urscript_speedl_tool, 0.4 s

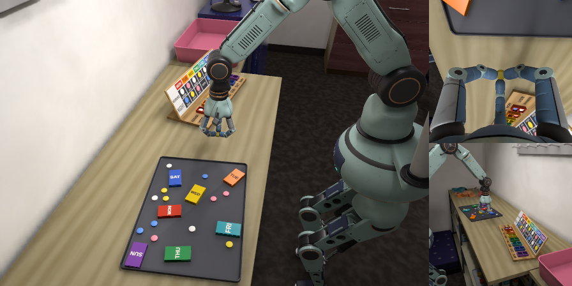R 14 660 832, -1 100 -1, -81 0 58, 12, tips 0 -14 132, 13 7 132, -12 6 132. Base. Camera 741, 0 64 77, 100 0 0

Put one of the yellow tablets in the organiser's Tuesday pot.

speedl(in_tool([-0.198, 0.128, 0.004, 0.00, 0.00, 0.00]), a=5)
rq_move(255)
set_thumb([0.000, 0.000, 0.000])
set_index([0.000, 0.000, 0.000])
set_middle([0.000, 0.000, 0.000])
set_base([0.000, 0.000, 0.000])
